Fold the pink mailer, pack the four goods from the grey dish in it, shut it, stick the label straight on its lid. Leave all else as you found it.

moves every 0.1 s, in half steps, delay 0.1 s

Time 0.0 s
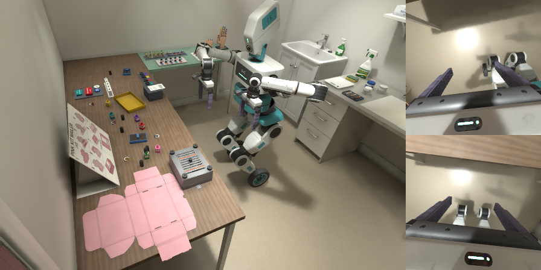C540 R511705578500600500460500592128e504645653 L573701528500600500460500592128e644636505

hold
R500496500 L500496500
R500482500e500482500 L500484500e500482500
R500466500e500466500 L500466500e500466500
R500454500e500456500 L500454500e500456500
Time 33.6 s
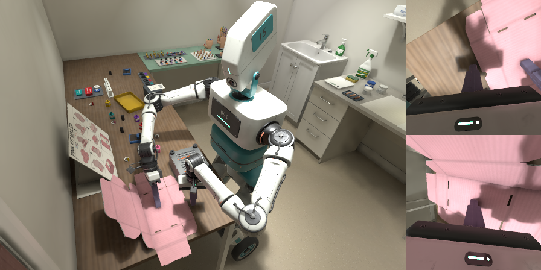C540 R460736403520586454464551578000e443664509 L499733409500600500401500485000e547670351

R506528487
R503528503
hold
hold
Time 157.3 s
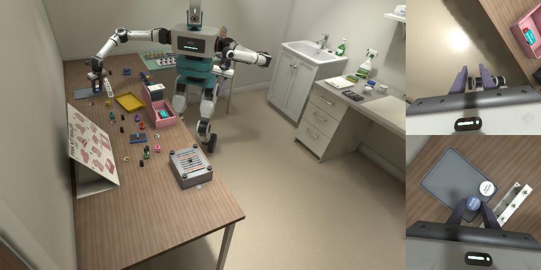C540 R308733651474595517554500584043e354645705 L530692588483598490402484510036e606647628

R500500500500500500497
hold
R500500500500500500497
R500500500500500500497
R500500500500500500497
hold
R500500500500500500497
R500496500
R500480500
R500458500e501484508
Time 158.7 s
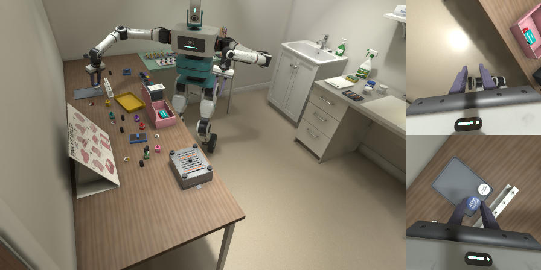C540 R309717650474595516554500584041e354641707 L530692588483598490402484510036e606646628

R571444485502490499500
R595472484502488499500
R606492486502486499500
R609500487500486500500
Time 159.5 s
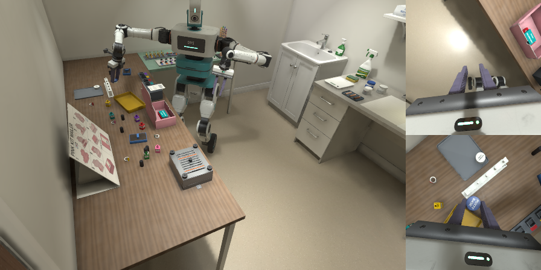C540 R350707644470595511536501593041e354639710 L530692588483598490402484510036e606647628

R611502486501486497500e503486458
R610502484499484498500e507482448
R611502486499484498500e512480437
R609502487501486497500
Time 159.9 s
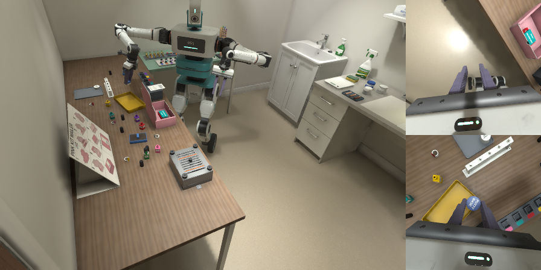C540 R374707641469595507525501597041e355635701 L530692588483598490402484510036e606647628

R609502487501486497500
R610502484501484497500
R607500477499484498500
R604500469499482498500
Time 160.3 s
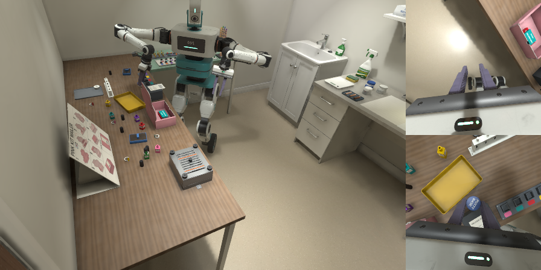C540 R398707638469595504513500599041e360632684 L530692588483598490402484510036e606647628

R596502453499480498500e559484405
R586502436501480497500
R571502420499478498500
R557502411499478498500
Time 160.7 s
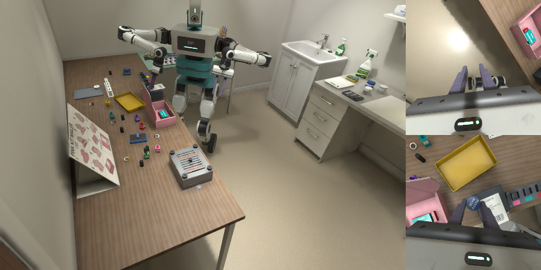C540 R419707626469595500499500600041e373629663 L530692588483598490402484510036e606647628

R545502402499478498500
R538502396500476500500
R536502395498476501500
R536502395497476499500
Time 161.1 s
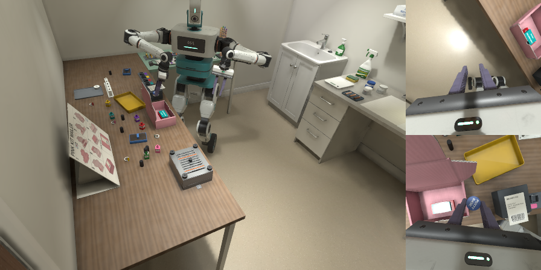C540 R429708605469595495481499598041e386630650 L530692588483598490402484510036e606647628

R536500395497476499500
R535500393497478499500
R533502394498478501500
R528508398498478501500
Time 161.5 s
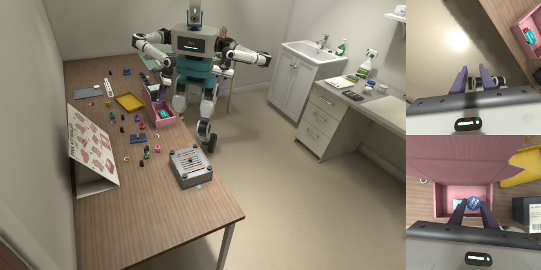C540 R438708582471595490465499594041e401633641 L530692588483598490402484510036e606647628

R512530416497482499500
R492554436496488500500
R476572460496494501500
R470578478
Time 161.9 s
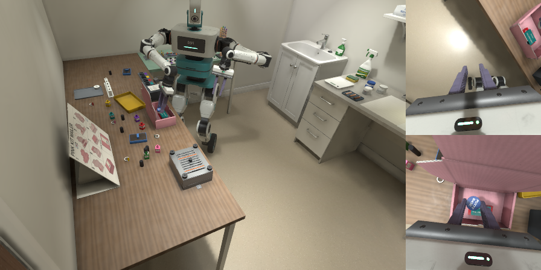C540 R440717566473595487455499589041e414639636 L530692588483598490402484510036e606647628

R473570487
R484556493
R492540497
R497528499500500500514
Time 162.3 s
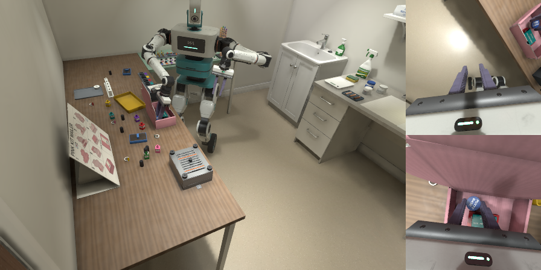C540 R436731564472595486455500589041e416648635 L530692588483598490402484510036e606647628

R498514501
hold
hold
hold
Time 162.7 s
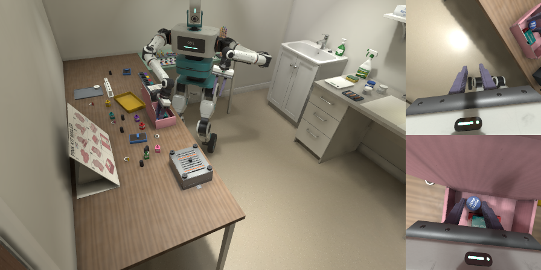C540 R436733564472595486455500589055e416650635 L530692588483598490402484510036e606647628

hold
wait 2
R505478502
R513456506500500500503
R521436509
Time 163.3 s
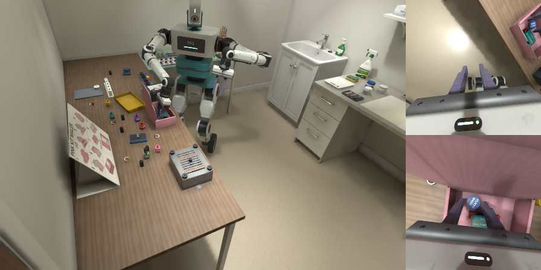C540 R436730564472595486455500589055e416649635 L530692588483598490402484510036e606647628

R526428516500500500500
R530418527
R527418541
R505440567
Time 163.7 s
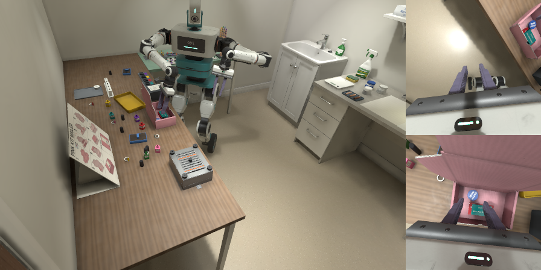C540 R442713569472595486454500589058e414640636 L530692588483598490402484510036e606647628

R479468588e423460533
R462490599e415468540
R458500601
R458502601
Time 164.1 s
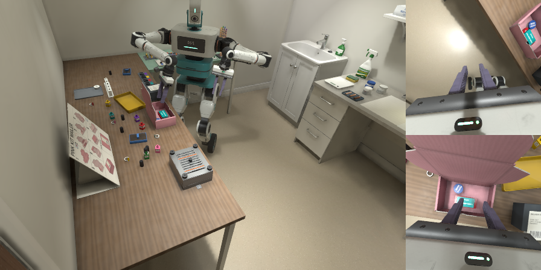C540 R437707588473595485454501589058e399631642 L530692588482598490402483510036e606647628

R458502601
R456502601
R456502601
R454502600
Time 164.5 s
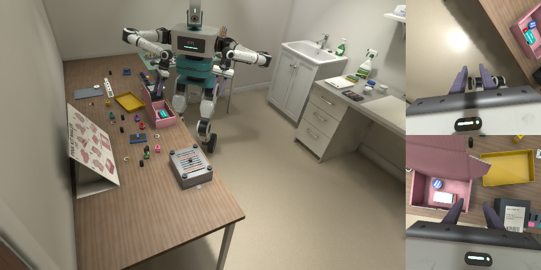C540 R428707610473595485454501589058e383628653 L530692588482598490402483510036e606647628

R449504598
R439504589
R428502578
R416502564
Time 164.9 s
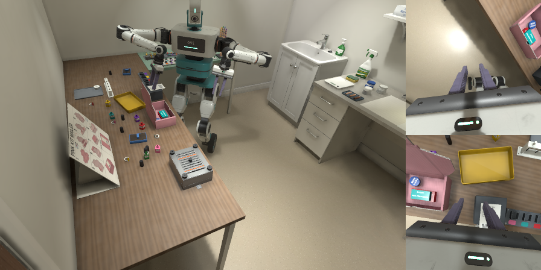C540 R416707630473595485454501589058e369629668 L530692588482598490402483510036e606647628

R406502550e445518621
R399500538e460522621
R397500528e470528620
R394500521
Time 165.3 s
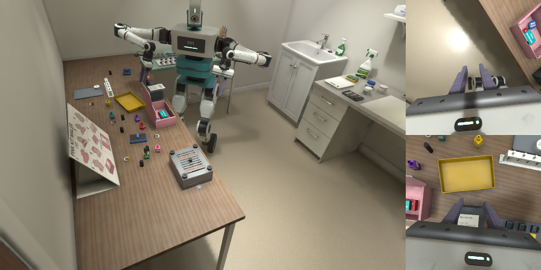C540 R395707640473595485454501589058e357633694 L530692588482598490402483510036e606647628

R393502519
R393500519
R394500521
R394500521
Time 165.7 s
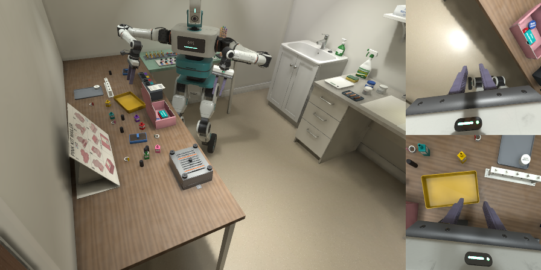C540 R371707644473595486455500589058e355641718 L530692588482598490402483510036e606647628

R394500521
R394500521
R396500520
R395498518e510514524
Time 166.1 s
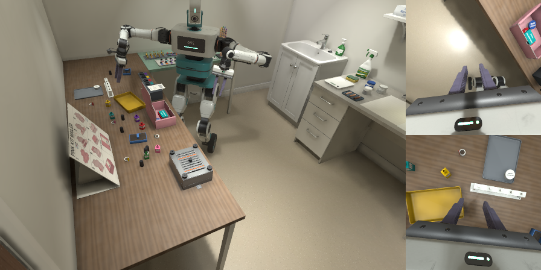C540 R348707648473595486455500589058e357646731 L530692588482598490402483510036e606647628

R393498519e507514517
R394500521
R396502520
R399508523
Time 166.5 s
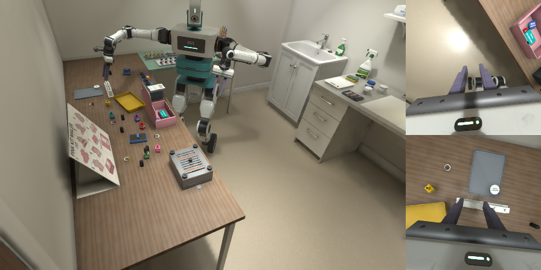C540 R325707653473595486455500589058e358648735 L530692588483598490402484510036e606647628

R406514524
R425530532
R446546539
R468550539
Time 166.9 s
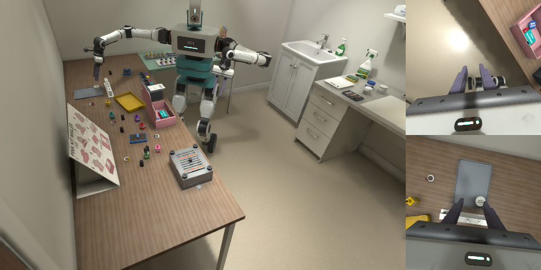C540 R306712659473595486455500589058e358648735 L530692588483598490402484510036e606647628

R482542531e506510515
R492524518e504508509
Re501504502
hold
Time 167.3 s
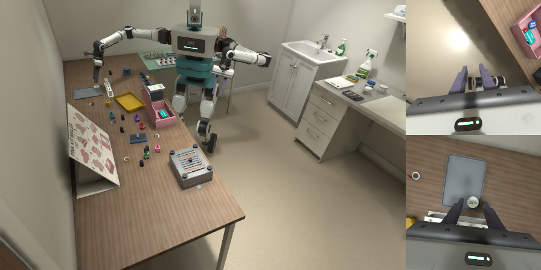C540 R302720665473595486455500589058e359649738 L530692588483598490402484510036e606647628

hold
R500524500
R500544500
R499548498
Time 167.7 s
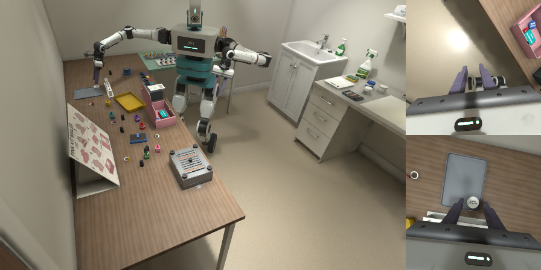C540 R302723665473595486455500589058e359649738 L530692588483598490402484510036e606647628

R499542498
R500536500
R500532500
R500518500
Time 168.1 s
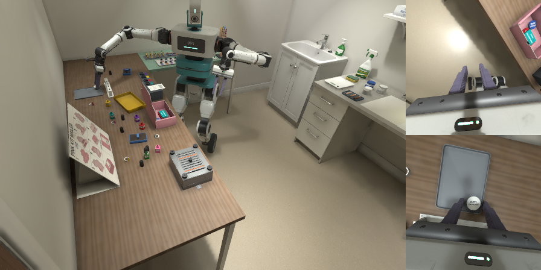C540 R302732664472595486455500589058e358648736 L530692588483598490402484510036e606647628

hold
hold
R500498500500500500497
hold
hold
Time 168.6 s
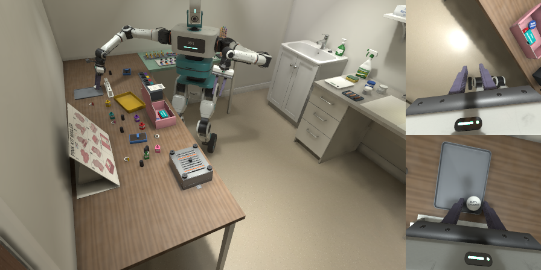C540 R302733665472595486455500589058e358648736 L530692588483598490402484510036e606647628

R500500500500500500497
R500500500500500500497
R500500500500500500497
R500500500500500500497
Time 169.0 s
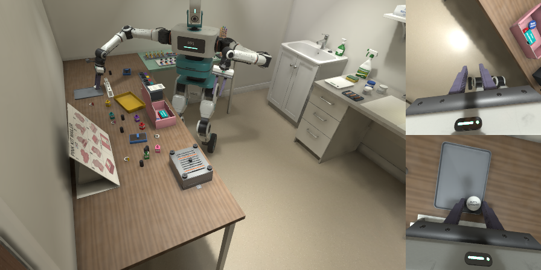C540 R302733665472595486455500589051e358648736 L530692588483598490402484510036e606647628

R500500500500500500497
R500500500500500500497
R500500500500500500497
R500500500500500500497
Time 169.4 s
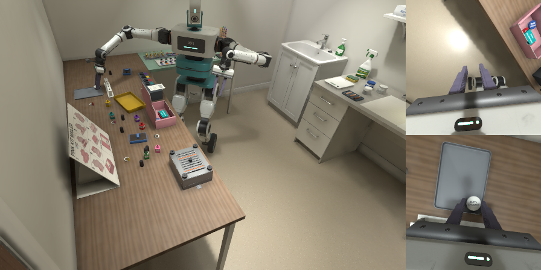C540 R302733665472595486455500589045e358648736 L530692588483598490402484510036e606647628

R500500500500500500497
R500500500500500500497
R500500500500500500497
hold
R500500500500500500497
R500500500500500500497
R500500500500500500497
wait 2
R500480500
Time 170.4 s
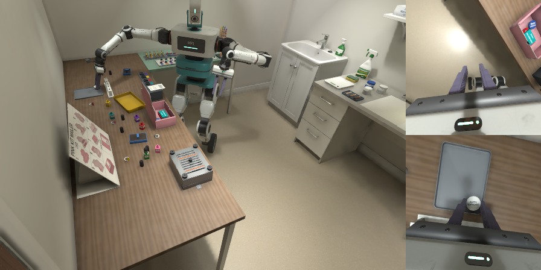C540 R302733665472595486455500589041e358648736 L530692588483598490402484510036e606647628

R501458497
R502434495
R508418493e506510509
R524412484
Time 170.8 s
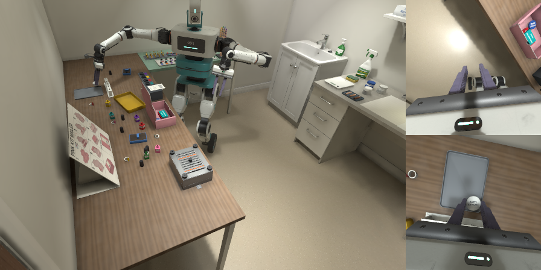C540 R302722664472595486455500589041e359648737 L530692588483598490402484510036e606647628

R544418474
R568446471
R589474465
R601492462
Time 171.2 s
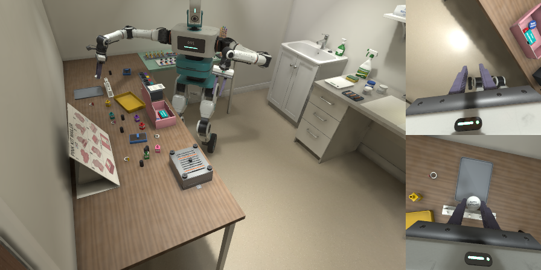C540 R314707658472595486455500589041e359649738 L530692588483598490402484510036e606647628

R603498461
R604502463
R604502465
R606502469
